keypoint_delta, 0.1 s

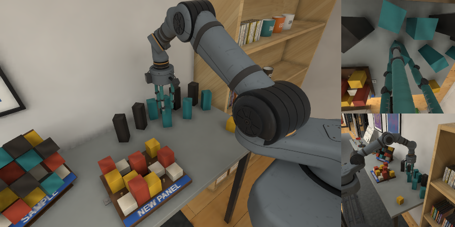R -50 455 700, 0 100 0, 14 0 99, 51. Base. Camera 557, -3 57 82, 100 5 0

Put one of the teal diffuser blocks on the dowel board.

R500488498503500519497500481 B500500500
